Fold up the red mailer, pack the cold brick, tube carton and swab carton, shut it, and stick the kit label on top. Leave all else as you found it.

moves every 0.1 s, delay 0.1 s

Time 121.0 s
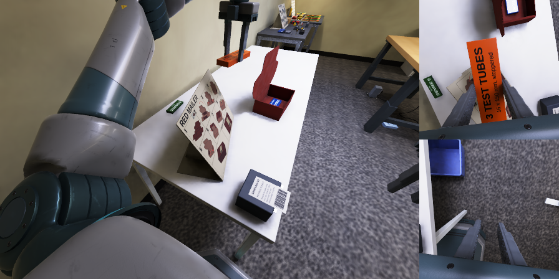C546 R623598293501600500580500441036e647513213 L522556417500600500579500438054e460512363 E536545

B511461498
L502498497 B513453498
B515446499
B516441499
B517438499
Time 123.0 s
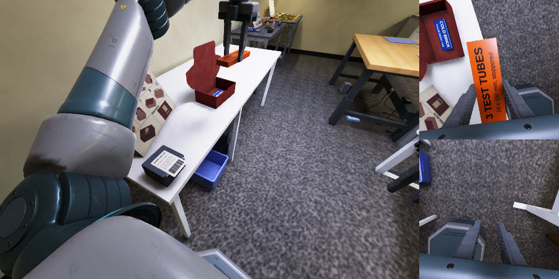C545 R623598294501600501580500441036e647513214 L522556417500600500579500438054e460512365 E536545

B541496501
B546496501
B549496500
B551496500
B552496501
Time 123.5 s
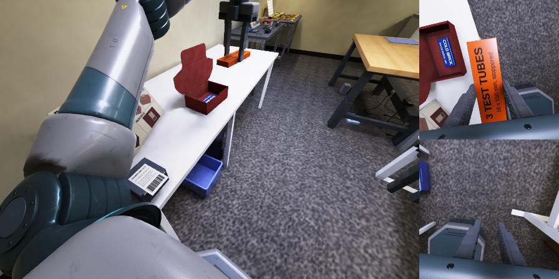C546 R623599293500600500580500441036e646513213 L522556417500600500579500438054e459512364 E536545

B551495501
B549495500
B544496500
B538497500
B531498500
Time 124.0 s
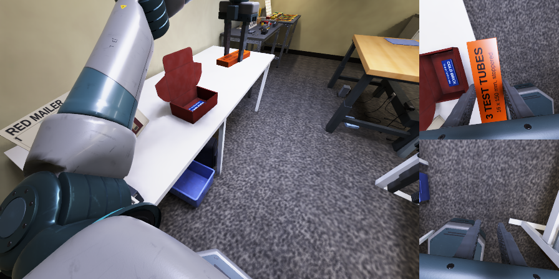C546 R623599293500600500580500441036e645513212 L521556417499600500579500438054e458511363 E536545

B523498500
B514499500
hold
hold
hold
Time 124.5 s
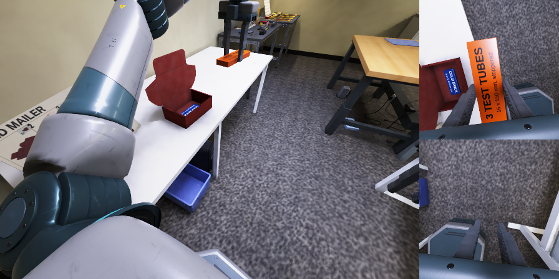C546 R622599293500600500580500441036e645513212 L521556416499600500579500438054e457511363 E536545

hold
hold
R500500500 L483513506500499500500
L465525510
L451535514500498499500
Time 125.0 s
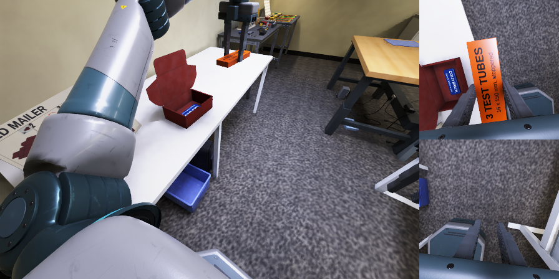C546 R623599293500600500580500441036e645513213 L520557417499600500579500438054e457512364 E536545

L448538516500498499500
L448538517500497500500e460521505
L449538516e463520503
L449538516500498500500e464521502
L449538515500498500500e465523501
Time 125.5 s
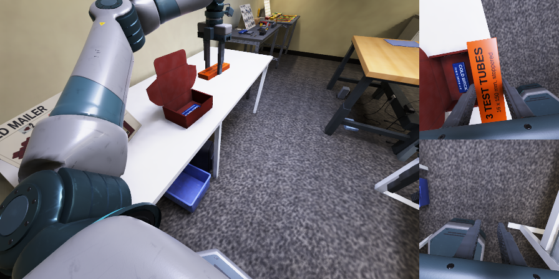C546 R623598293500600500580500441036e646513213 L500573424500600500581500441054e438521367 E536545

L449538516500497500500e469523501
L450539516e472523500
L452542515e474523499
L455545515
L464550512
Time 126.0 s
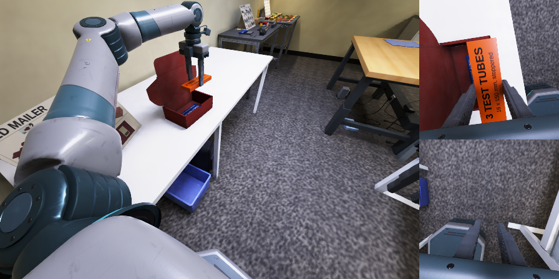C546 R623598293500600500580500441036e646513213 L478590431500600499582500443054e423531367 E536545

L474552510
L485539506
hold
hold
hold
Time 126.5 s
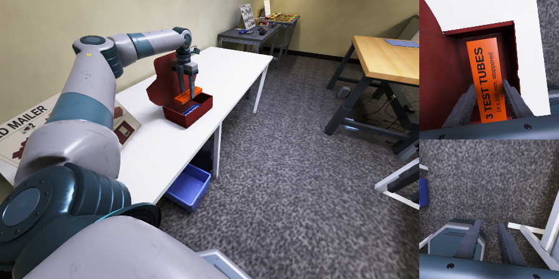C546 R623598293500600500580500441036e646513213 L468609436500600499582500443054e418540366 E536545

hold
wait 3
L501498498
hold
hold
hold
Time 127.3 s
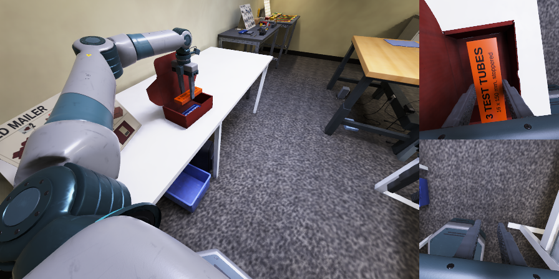C546 R623598293500600500580500441036e646513213 L468609436500600500582500443054e417540367 E536545

L500516499
L500535498501499500500e501512502
L499550498
L499552498
L499542498
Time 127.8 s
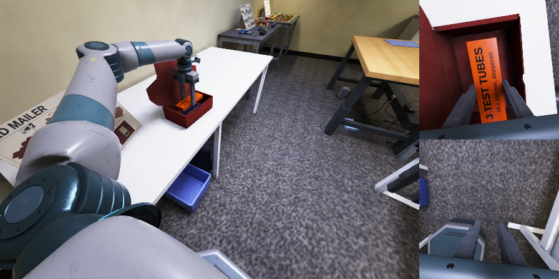C546 R623598293500600500580500441036e646513213 L468621436500600500583500444054e417543367 E536545

L499529498
L500515499
L500506499500500500518
hold
hold
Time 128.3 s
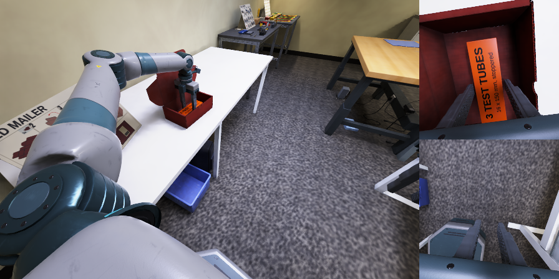C546 R623598293500600500580500441036e646513213 L468631435500600500583500444072e417548368 E536545

hold
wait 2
L500478498
L500457498e501483499
L503441497e502475498
L508438494500499500500e505474498
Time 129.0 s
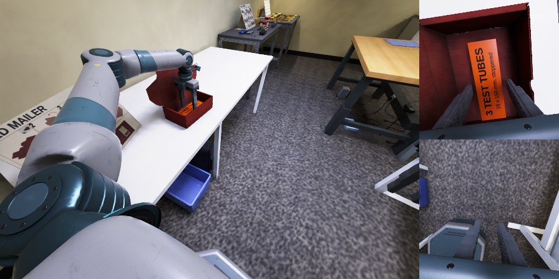C546 R623598293500600500580500441036e646513213 L468626435500600500583500444072e417546367 E536545

L517440491500498500500e511474500
L525444487500498500500
L533449484500497500500
L538453481
L541456479499497500500
